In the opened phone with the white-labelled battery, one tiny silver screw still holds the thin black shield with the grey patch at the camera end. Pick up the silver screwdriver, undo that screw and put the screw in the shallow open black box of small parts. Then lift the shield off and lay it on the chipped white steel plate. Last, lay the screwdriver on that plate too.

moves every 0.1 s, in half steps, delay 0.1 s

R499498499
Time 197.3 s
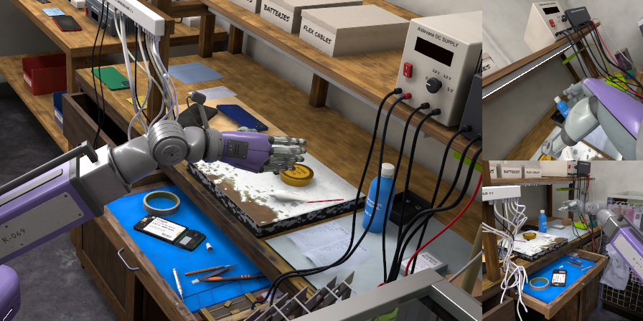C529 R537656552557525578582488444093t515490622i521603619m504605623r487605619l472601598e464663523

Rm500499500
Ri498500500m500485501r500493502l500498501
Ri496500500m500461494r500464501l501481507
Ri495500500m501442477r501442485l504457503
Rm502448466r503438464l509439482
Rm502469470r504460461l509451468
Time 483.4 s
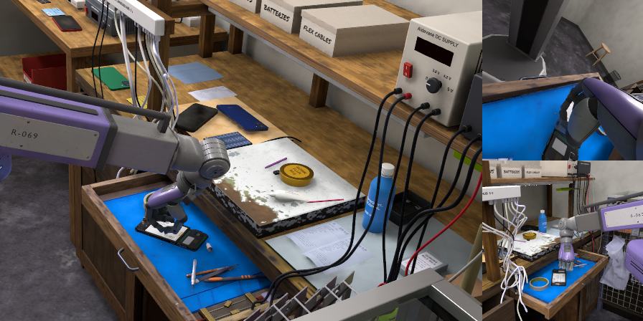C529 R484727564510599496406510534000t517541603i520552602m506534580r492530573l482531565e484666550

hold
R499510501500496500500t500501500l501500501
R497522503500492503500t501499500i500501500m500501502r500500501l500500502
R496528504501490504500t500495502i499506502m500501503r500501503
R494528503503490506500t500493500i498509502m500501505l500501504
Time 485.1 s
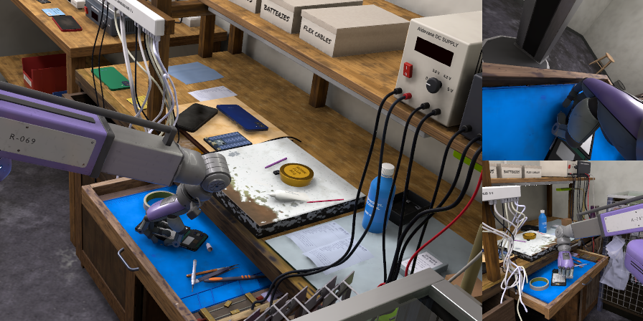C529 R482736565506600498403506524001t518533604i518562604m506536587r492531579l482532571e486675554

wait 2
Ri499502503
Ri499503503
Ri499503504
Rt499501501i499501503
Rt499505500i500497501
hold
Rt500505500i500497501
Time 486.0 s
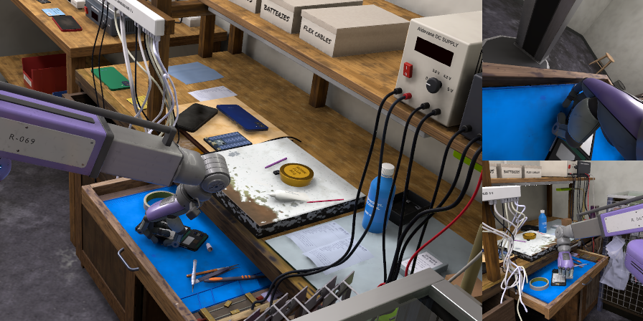C529 R482736566505600498403506524000t517534604i519560603m506536587r492531579l482532571e486676554

Ri500497501
Ri500497501
Rt500503500i500497500
Ri501496500
Rt500503500
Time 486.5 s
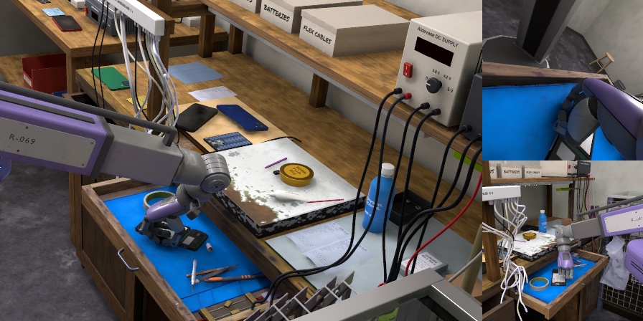C529 R482736566506600498403506524000t518539604i519556603m506536587r492531579l482532571e486676554

Ri500497500
Rt500503501
hold
hold
Rt500499500r500500499
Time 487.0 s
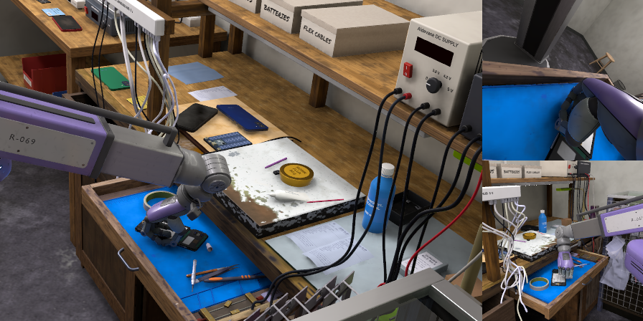C529 R483737565506600498403506524000t517541603i520553602m506536587r492531579l482532571e486676554

Rt500501499i500497498m500500498r500499497l501500498
Rt501502499i501497498m500498496r500499496l502499496
R499504499m500498496r500499496
Rm500498496r500499496l502499496
Rm500498496r500499496l501499496
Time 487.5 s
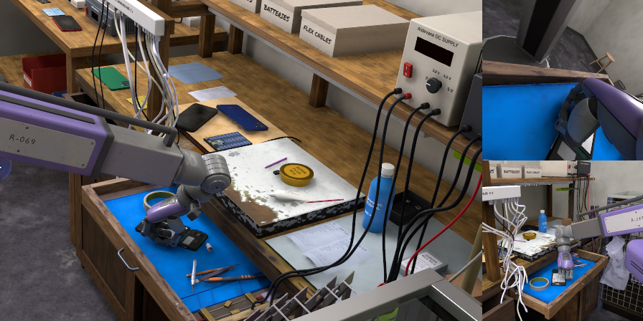C529 R482737566506600498403506524000t518540602i520551601m506535583r492530575l483531567e486676554

Rt500503499i500498499m500499496r500499496l501499496
Rm500499496r500499496l501500497
Rm500499496r500499496l501500498
R499502499i500498500m500499496r500499496l500500498
R499496499
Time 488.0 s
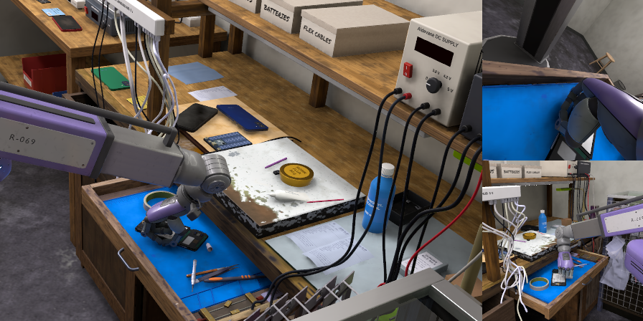C529 R482737565506600498403506524000t517540602i520551600m507533578r492529570l484530562e486676554

R499490499m500500497r500500497l500501499
R499484499
R499480499t501504499i501498499m500501498r500500497l501501499
R499478499
R499478499
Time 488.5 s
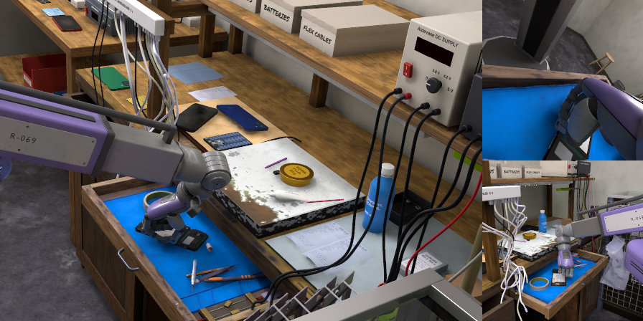C529 R482734565506600498403506524000t517540603i520550601m507532574r492529567l483531559e486674554

R499478499i499499499r499501498l500500501
R500476500i499499499
R500474500t500503498
R499476499
R499486499r500500498
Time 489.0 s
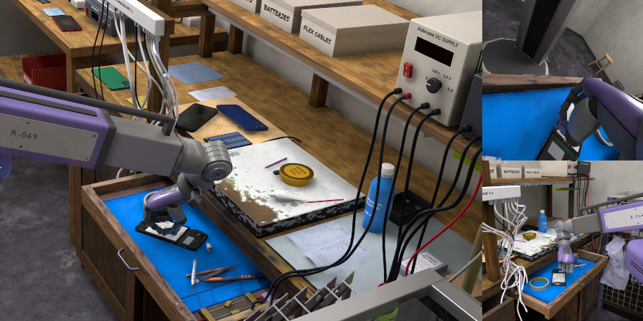C529 R482728566506600498403506524000t517541604i520551602m507533573r492529566l483531559e485669554

Rt501504498
Rt501502499i500499500
Rm500500502r500501500l501500502
Ri500500499m500500503r500500501l501500504
Rm500500504r500500502
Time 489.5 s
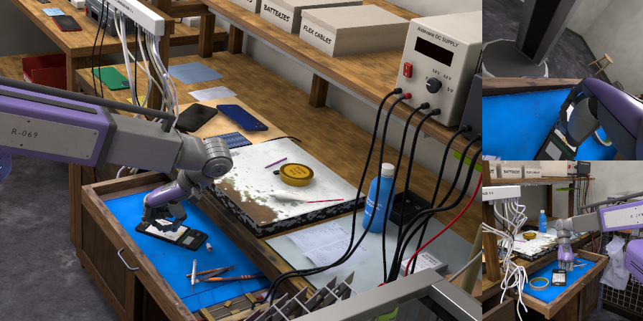C529 R482727566506600498403506524000t517541604i520551602m507533573r492529566l483531559e485668553

Rl500500504
Rm500501502r500500501
hold
hold
Rm500500501
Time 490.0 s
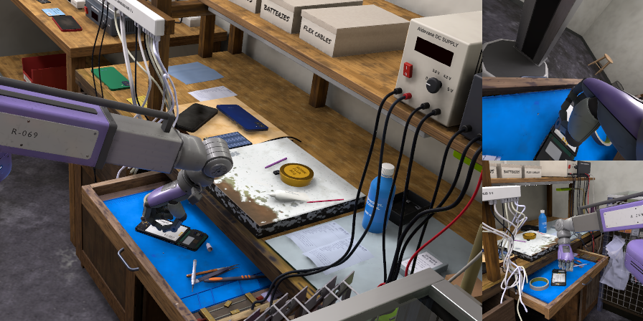C529 R482727566506600498403506524000t517541604i520552601m507533577r492529570l483531563e485668553

hold
hold
hold
hold
R500498497500504500500
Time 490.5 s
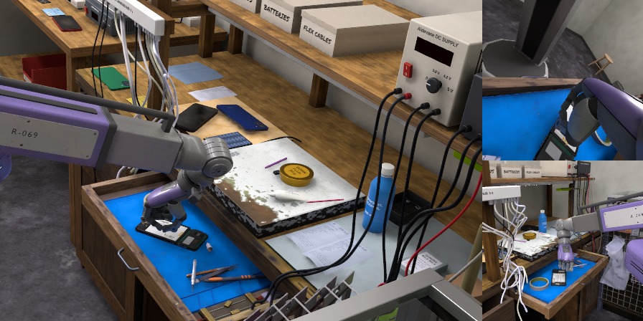C529 R482727566506600498403506524000t517541604i520552601m507534578r492529570l482531563e485668553

R501502493500524500500t500500499i500500501m500500501r499500500l501501502
R504506487499546499500t500497501i499505502m500501503r499501503l501500503
R504508484499558499500t500493502i498509503m500502508l500501506
R504508484499560499500t500493500i498509502m499503507r500501503l500501506
R504508484499560499500t500495500i499506501m499501504r500501503l500502505
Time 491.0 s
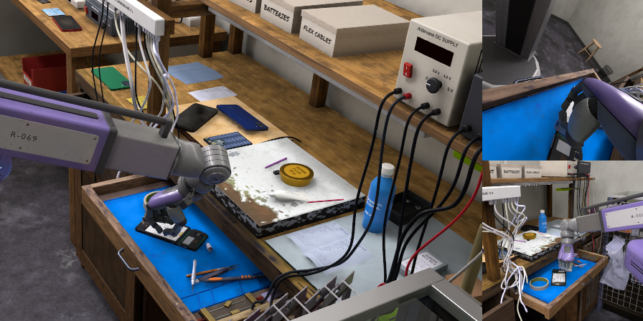C529 R483728564505600496413507548000t517538604i519556603m507534581r492530573l482531565e484668547

R506508483497562497500m500501502r500501503l500501502
R506508483497562497500l500501502
R506508486499562496500r500500501
R506508486499560496500
R504508484499558496500
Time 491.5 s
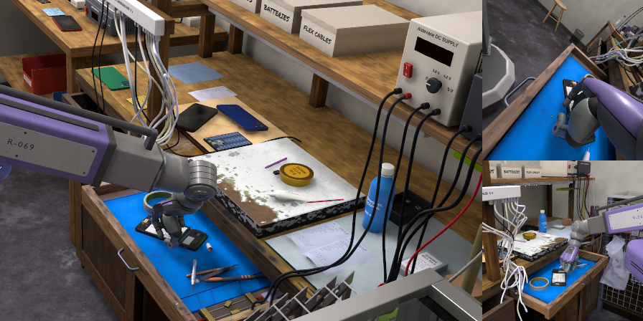C529 R485731560503600491450509586001t517533604i518562604m507536587r492531578l482532570e478669535

R503510486499550499500
R503514489499540499500
R503516494499522499500
R500514497500508497500
R499510499
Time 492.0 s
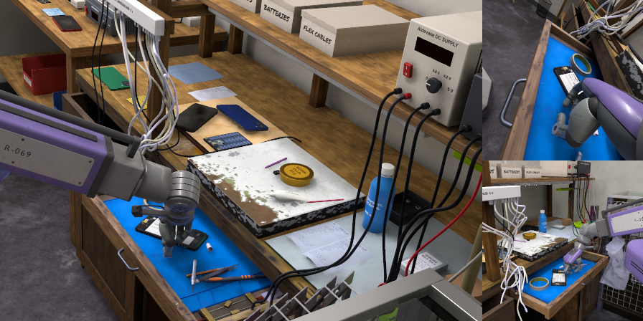C529 R486734557501599489487511598001t517533604i518562604m507536587r492531578l482532570e470671530

hold
hold
hold
R500502500
R500506500
R501508499
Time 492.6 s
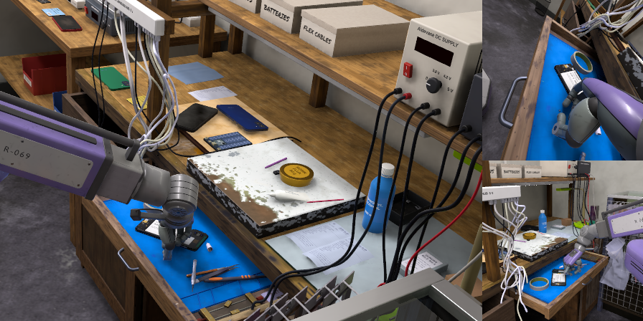C529 R486736557502599489487511599001t517533604i518562604m507536587r492531578l482532570e470673530

R500510497
Ri499502503
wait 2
Rt500501500i499503504
Rt500504500i499499503
Rt500505500i500498502
Rt500505500
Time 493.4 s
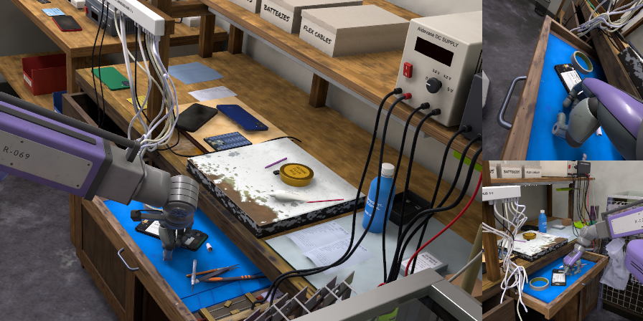C529 R486736558501599490487511599000t517534604i519560602m507536587r492531578l482532570e470673530

Ri500498501
Ri500497501
Rt500502500
Rt500502500i500497501
R500506497500500500500t500502500i500497501
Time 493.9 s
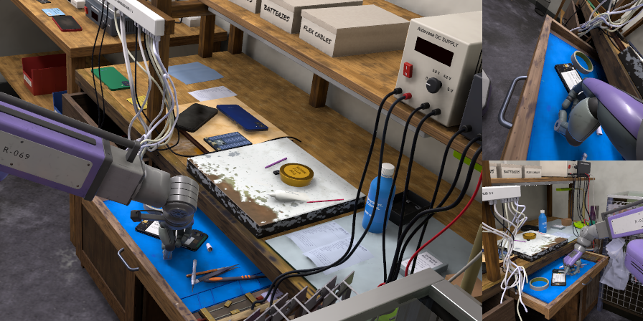C529 R486736557501599489487511599000t517539604i519557602m507536587r492531578l482532570e470674530

Rt500503501i500497501
Ri500497501
hold
Ri500499500
Rt501503500
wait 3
